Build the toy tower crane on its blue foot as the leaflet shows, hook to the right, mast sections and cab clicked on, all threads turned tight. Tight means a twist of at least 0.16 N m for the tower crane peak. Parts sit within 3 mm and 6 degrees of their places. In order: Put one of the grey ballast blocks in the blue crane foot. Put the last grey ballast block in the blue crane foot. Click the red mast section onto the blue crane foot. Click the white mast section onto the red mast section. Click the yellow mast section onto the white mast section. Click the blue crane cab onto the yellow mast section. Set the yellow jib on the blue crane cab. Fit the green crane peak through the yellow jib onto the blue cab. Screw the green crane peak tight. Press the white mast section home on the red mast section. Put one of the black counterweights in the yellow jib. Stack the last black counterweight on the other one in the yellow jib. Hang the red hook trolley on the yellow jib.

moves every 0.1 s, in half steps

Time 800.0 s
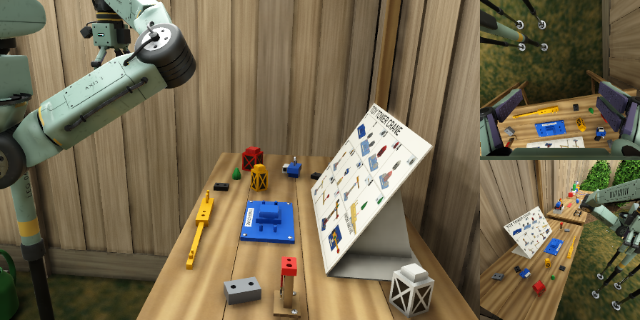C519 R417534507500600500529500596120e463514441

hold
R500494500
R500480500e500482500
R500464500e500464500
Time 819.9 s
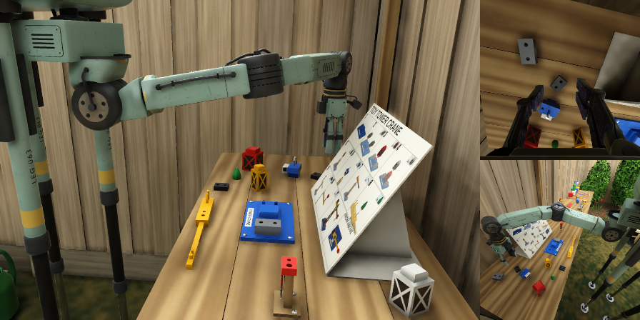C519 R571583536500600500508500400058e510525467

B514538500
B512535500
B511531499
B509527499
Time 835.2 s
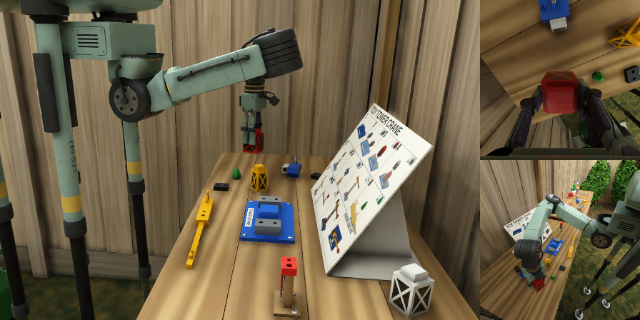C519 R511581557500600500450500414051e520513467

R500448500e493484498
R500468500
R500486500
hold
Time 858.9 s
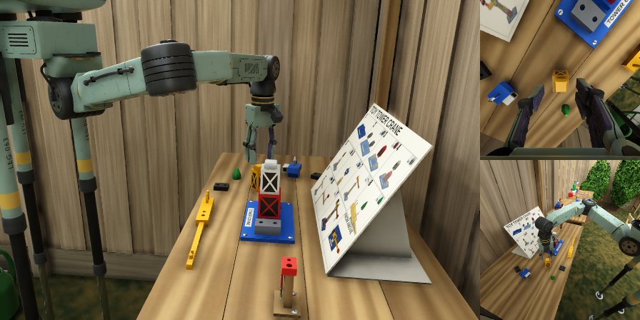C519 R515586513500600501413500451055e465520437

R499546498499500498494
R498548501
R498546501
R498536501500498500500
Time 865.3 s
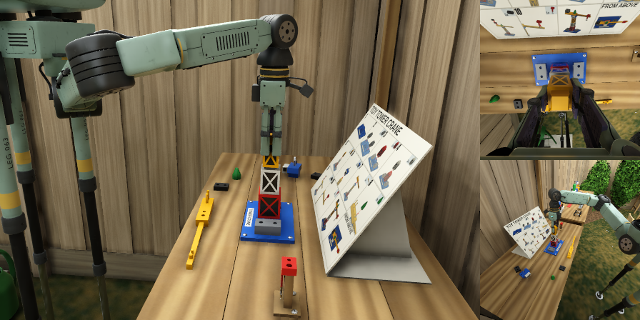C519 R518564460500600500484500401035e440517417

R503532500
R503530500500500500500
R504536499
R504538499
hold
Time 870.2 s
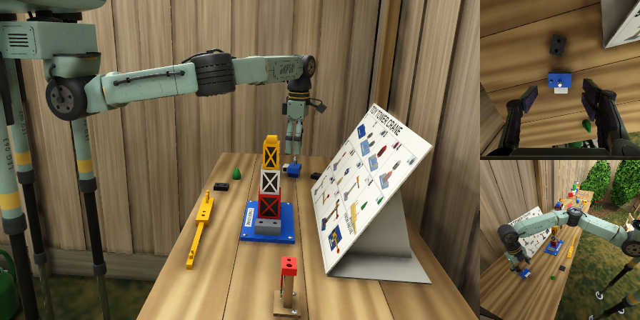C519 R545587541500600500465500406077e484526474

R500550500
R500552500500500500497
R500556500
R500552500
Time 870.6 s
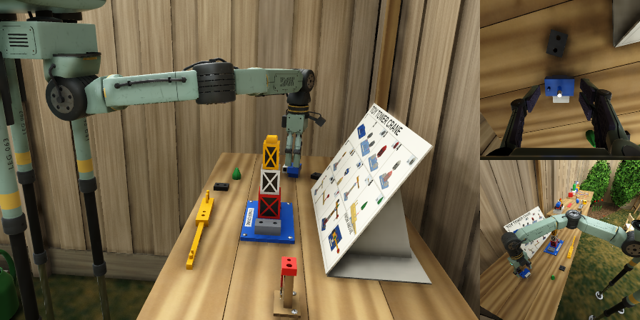C519 R545598541500600500465500406070e484531473

R498542501
R498530501
R500514500500498500500
hold
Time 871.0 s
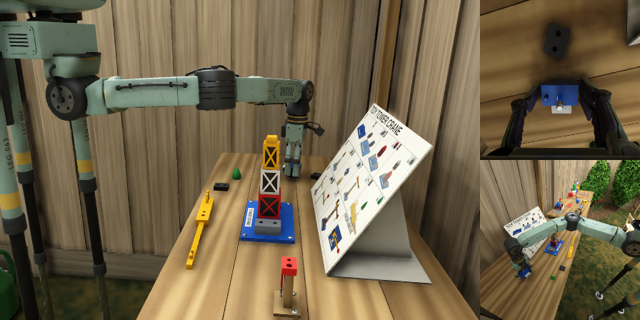C519 R544604541500600500466500406070e485534474

hold
R500500500500500500477
hold
hold
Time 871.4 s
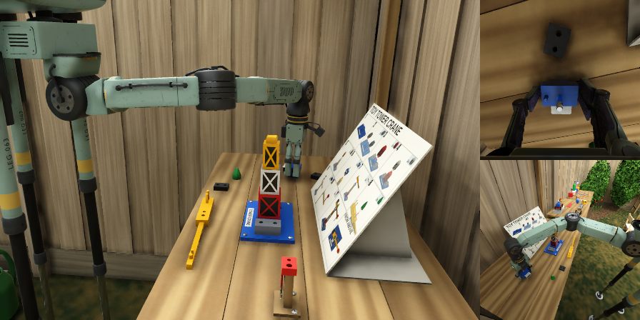C519 R545604541500600500466500406064e485534474

hold
hold
hold
hold
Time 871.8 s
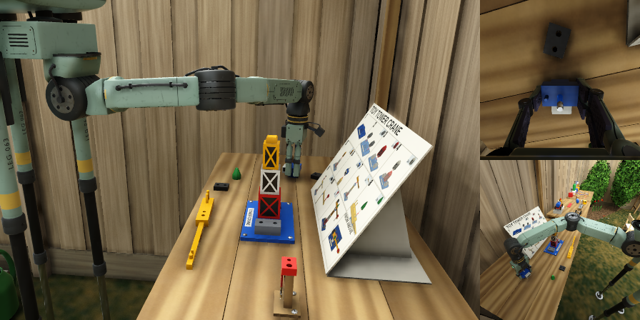C519 R545604541500600500466500406055e485534474

hold
R501498502
R501482502
R500462500
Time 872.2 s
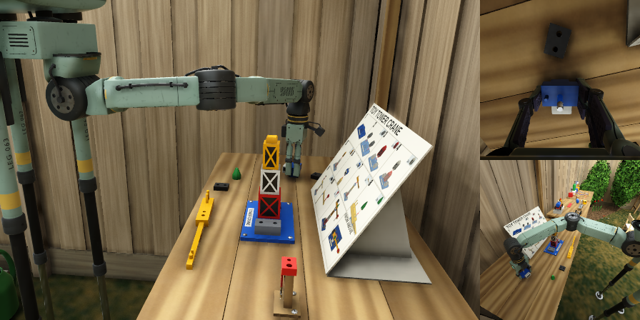C519 R545603541500600500466500406054e485534474

R499434498
R500416500
R500414500
R500428500
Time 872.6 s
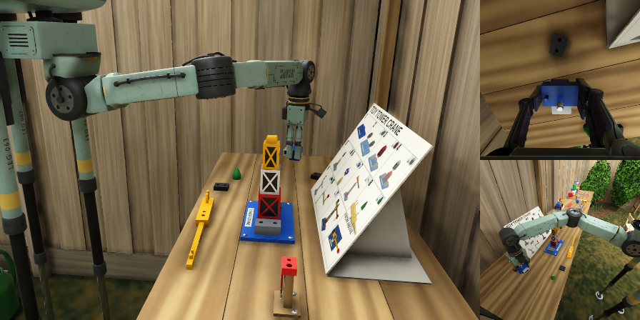C519 R545588541500600500466500406054e484526474

R500448500
R500466500
hold
R500496500
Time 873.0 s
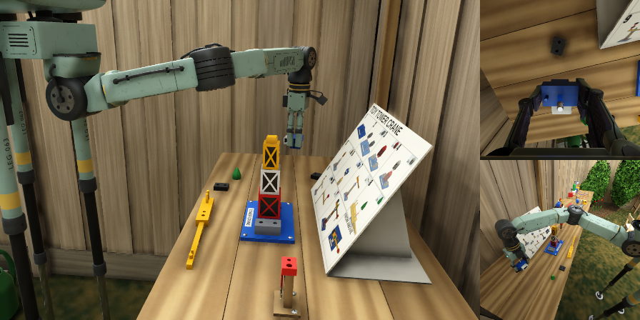C519 R545580541500600500466500406054e483522474

hold
R500500500
R499498498
R495492485
R490484467500498500500
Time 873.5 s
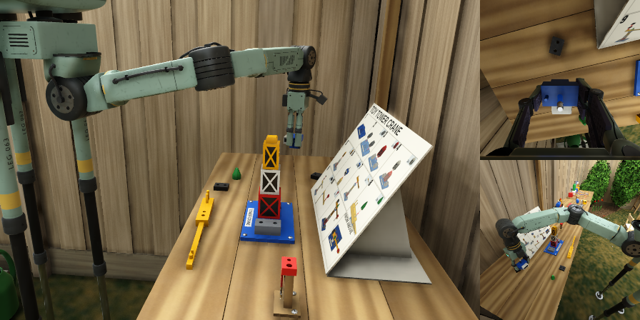C519 R544579539500600500466500406054e483522473

R481470440500496500500
R472460418500494500500
R469454405501492502500
R468452401501492502500
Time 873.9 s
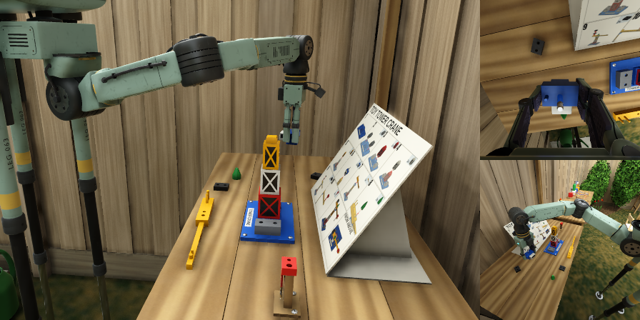C519 R538571522500600500471501404054e477517459

R468450398500492503500
R465450398498492501500
R465450398498492501500e448486426
R467452400498492501500e448490434
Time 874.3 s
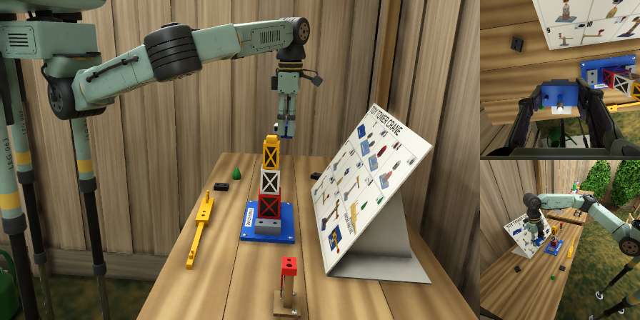C519 R531561501501600500476500403054e466513443

R468452398500492503500e442482439
R467450397500492503500e441482443
R465450398500492500500
R467452400500492500500
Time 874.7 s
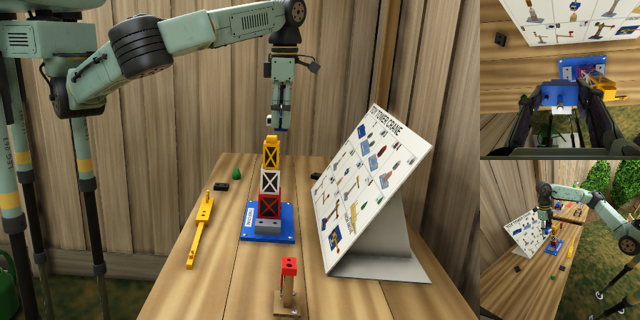C519 R524551480501600500482500402054e454510430

R468454401498492501500
R469458405500492503500
R474480420498494501500
R482504442500496500500
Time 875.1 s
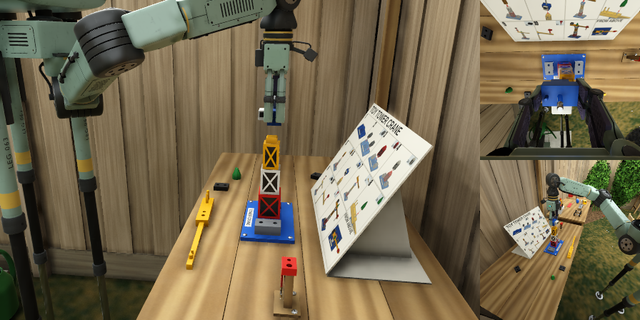C519 R518545463500600500487500401054e443508422

R490522469
R497524490
R500516500
hold
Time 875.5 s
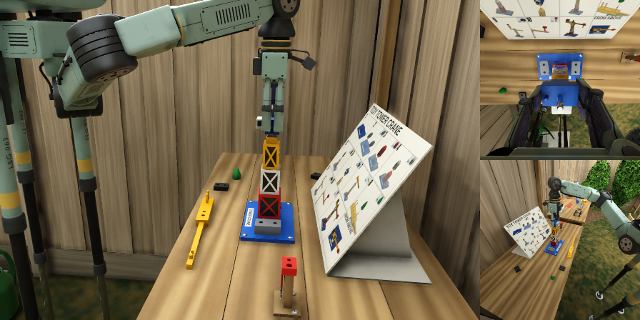C519 R518549460500600500487500401054e440510420

hold
R500500500
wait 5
R500504500
R500508500
R500514500
R500518500
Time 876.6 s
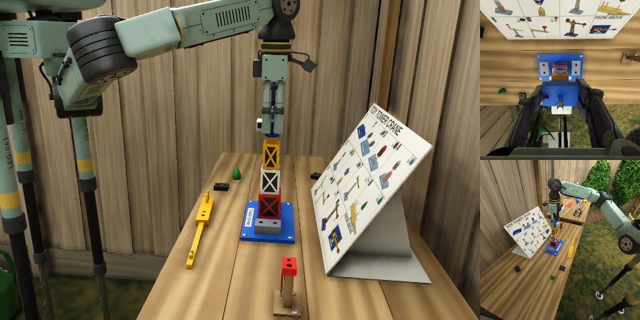C519 R518550460500600500487500401054e440511419

R500522500
R500524500
R503526500500498500500
R503524500
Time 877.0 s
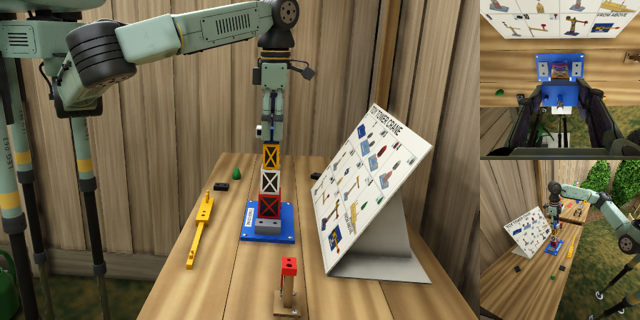C519 R518554460500600500488500401054e440513418

R504532499
R504536499501500502500
R504536499
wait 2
R504530499
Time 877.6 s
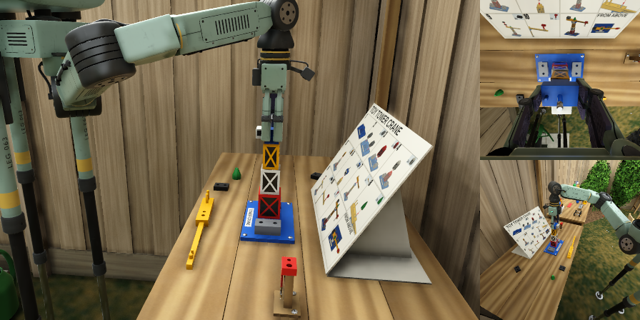C519 R518554460500600500488500401054e440513418

R503522500
R503516500
R501510502
R500508500
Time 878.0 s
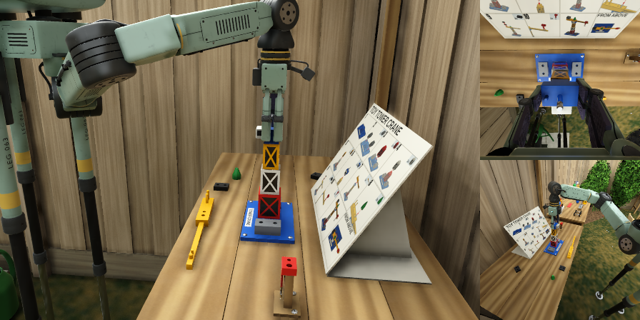C519 R518554460500600500488500401054e440513418

hold
hold
R501508502500500500514
hold
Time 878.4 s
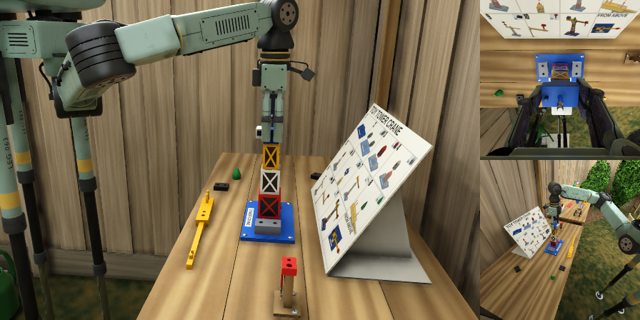C519 R518555460501600500488500401058e440513418

hold
hold
hold
hold
R500492500
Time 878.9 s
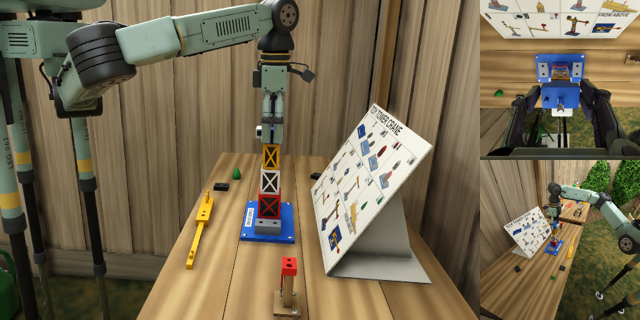C519 R518555460500600500488500401069e440513418

R500476500
R500450500
R499424498
R485440489500482500500
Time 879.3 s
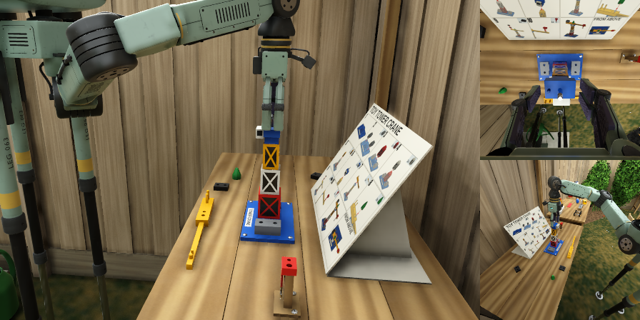C519 R518546460500600500488500401069e440509420

R462490474500452500500
R442540463500430503500e446532459
R437566460500424503500e433534455
R435572466500424500497e424524460
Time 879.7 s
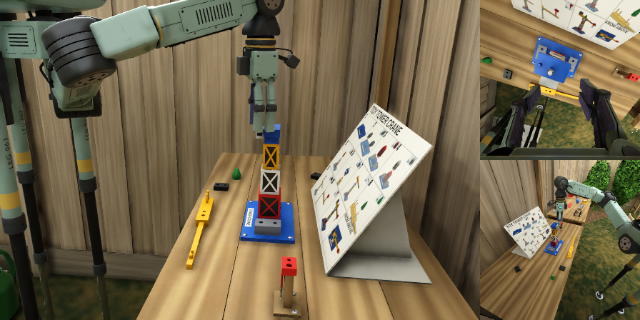C519 R508550454500600500530500405069e430512414

R434574478500424500500e426524466
R431576490501422502494e436540468
R433576505501420502500
R435574516501422502494
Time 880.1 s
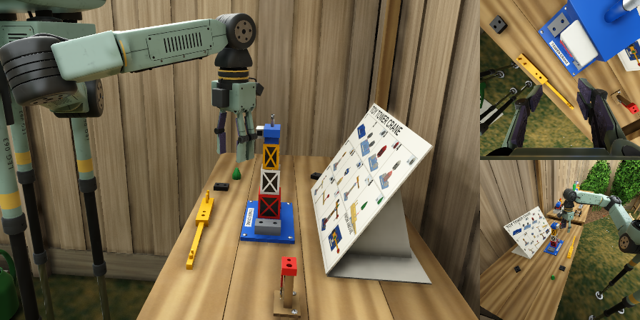C519 R494565451500600500575500434062e417520407

R432576529500422500500
R436578533500426500494
R445580534500434500500
R460578527500450503500
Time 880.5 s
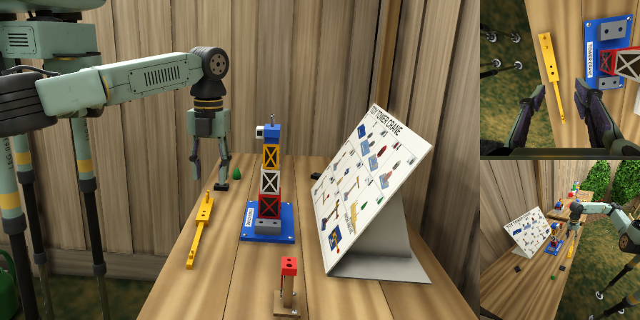C519 R481581458501600500598499481053e409533403

R476572515500472503500
R490556506501488502500
R496538501
R500520500
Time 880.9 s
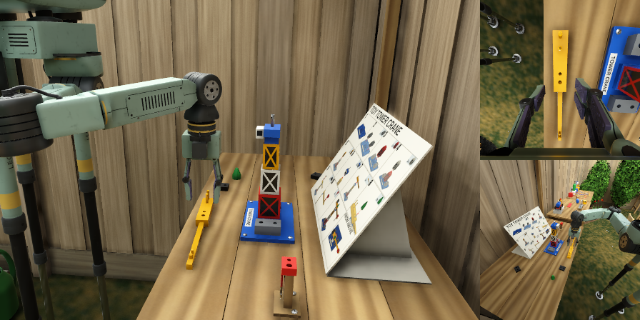C519 R478593460500600500600500495053e408539403

R500510500
hold
hold
hold
hold
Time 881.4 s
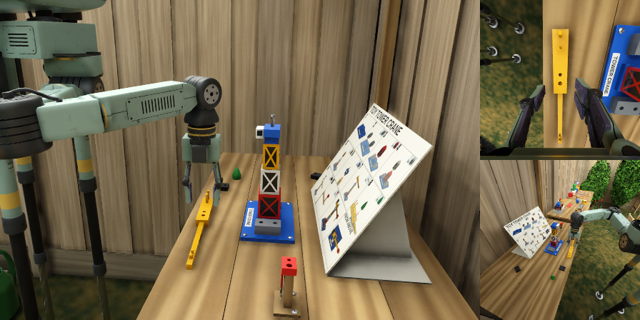C519 R478595460500600500600500495053e408540403

R502514499500500500496
R502532499500500500491
R500544497
R499546498499500498494
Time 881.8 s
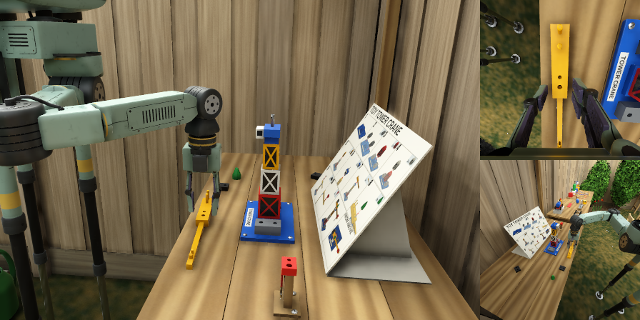C519 R478601459500600500600500495043e407542403

R499538498
R499526498
R500514500
hold
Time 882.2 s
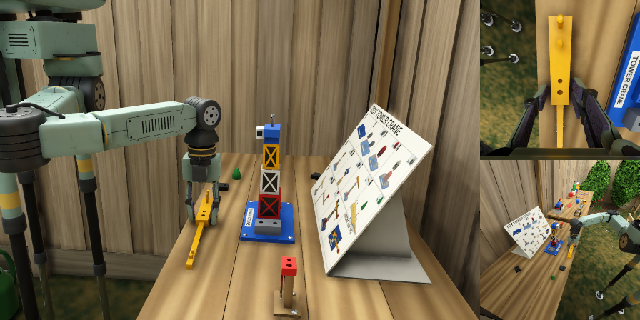C519 R478606459500600500600500495042e407545403

hold
R500498500500500500483
hold
hold
hold
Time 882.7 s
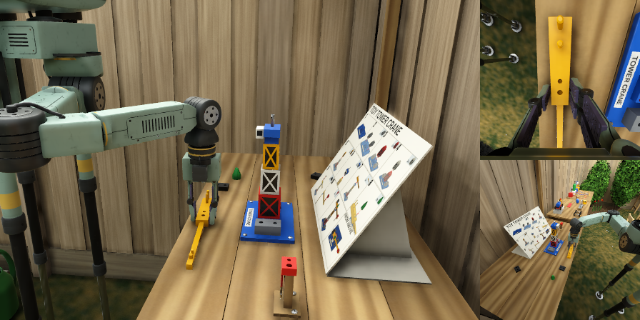C519 R478606459500600500600500495030e407545403

hold
hold
R500498500500500500494
R500482500
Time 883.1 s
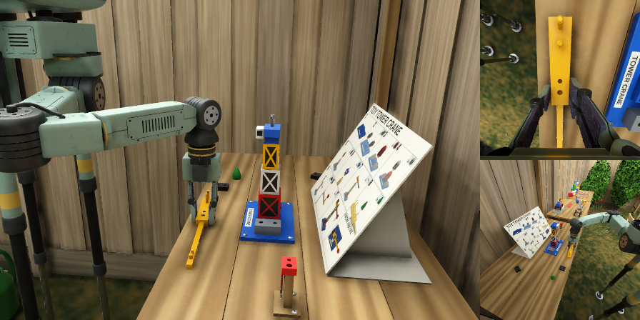C519 R478606459500600500600500495030e407545403

R500462500
R500436500e502474499
R500420500
R500416500
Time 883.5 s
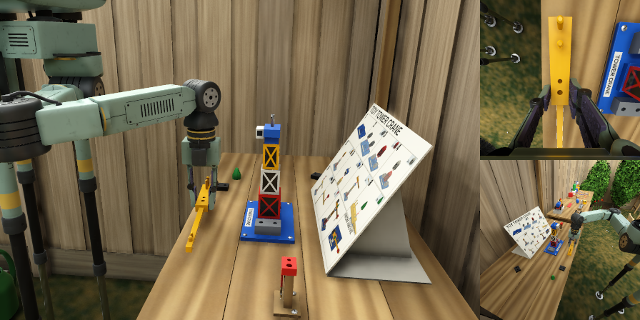C519 R478594459501600500600499495030e407540403

R500428500
R502446499
R502466499
R500484500
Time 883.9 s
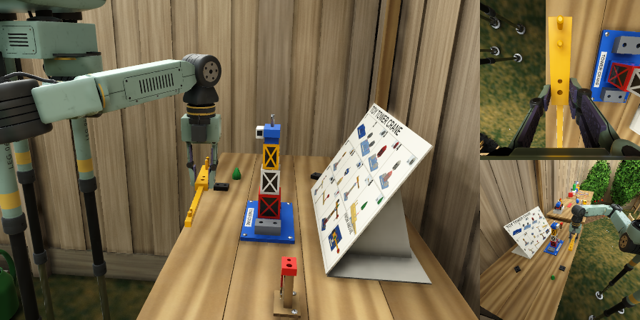C519 R478582459500600500600500495030e408533403

hold
hold
hold
R509488498
R519472497
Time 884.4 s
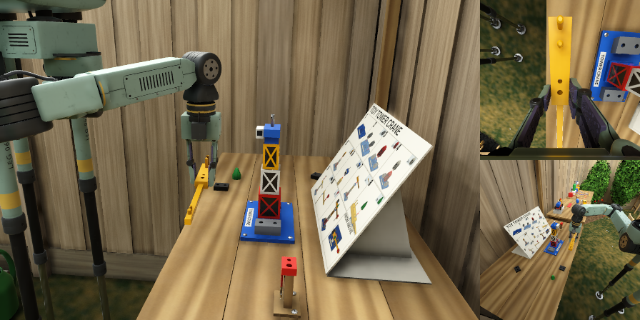C519 R478581459500600500600500495030e408533403

R532448494500502500500e519446510
R540432492e524428516
R549420490500504500500e531434518
R553414491
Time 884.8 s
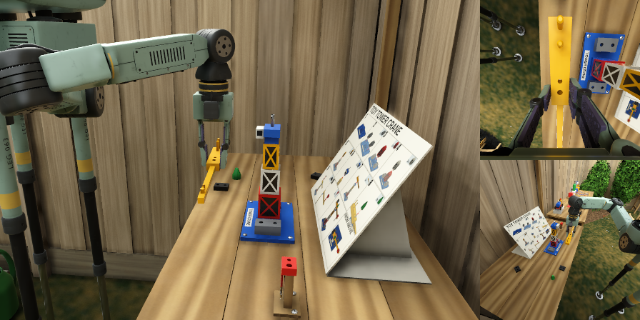C519 R486568457500600500600500493030e413521406

R555414490500502500500
R555410490500502500500
R556410489
R556412489499502498500
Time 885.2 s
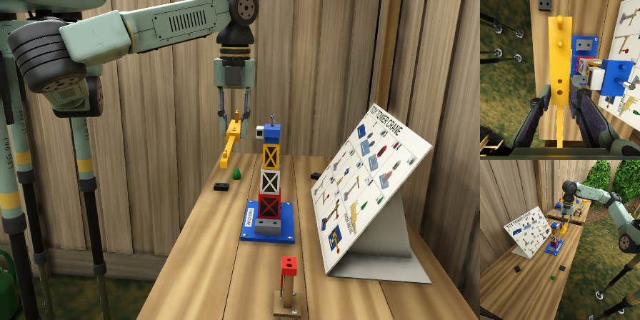C519 R497550455499600500600501492030e422512411

R555416490499504498500
R550426491
R540452492
R530486492499502498500
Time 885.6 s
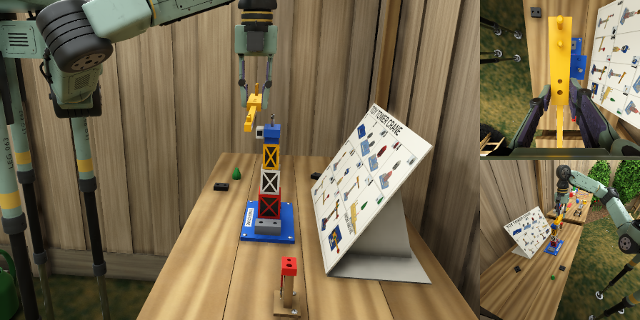C519 R508535453500600500600500490030e431505417

R517510496
R507518499
hold
hold
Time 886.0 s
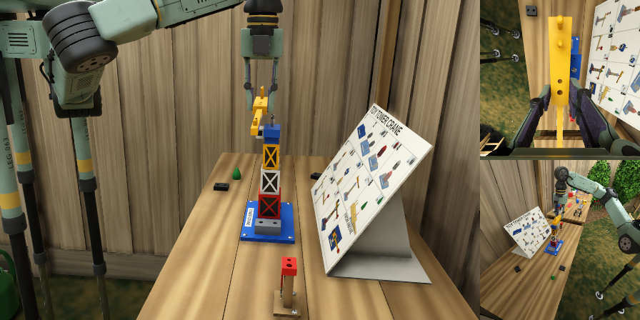C519 R510537453500600500599500489030e432506417

R500500500
hold
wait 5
R508502509
R518502518
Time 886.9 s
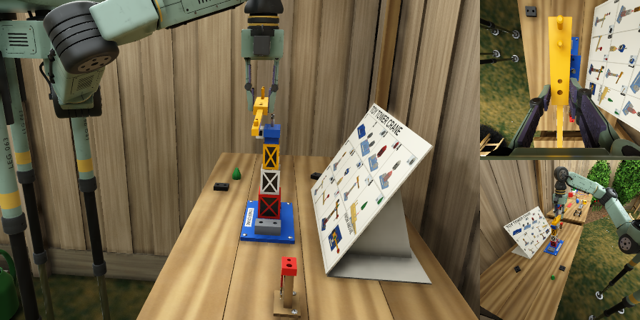C519 R511537454500600500599500489030e433506418

R529504528
R533504530
R528502526
R518502518
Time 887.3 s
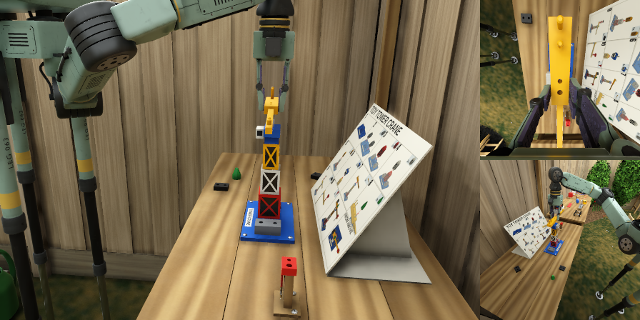C519 R517538460500600500599500489030e439505421

R508504506
R503506500
R500508500
R500510500
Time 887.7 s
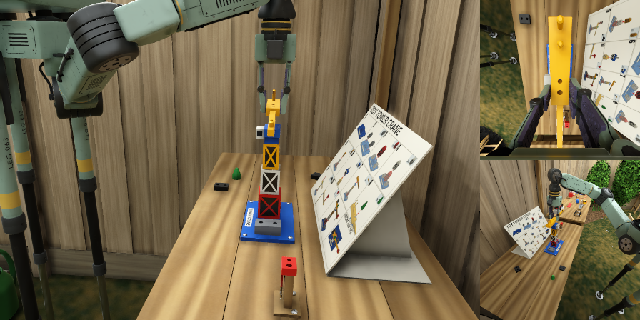C519 R517540460500600500599500489030e440506422

R500512500
R500514500
R498512501
R500510500
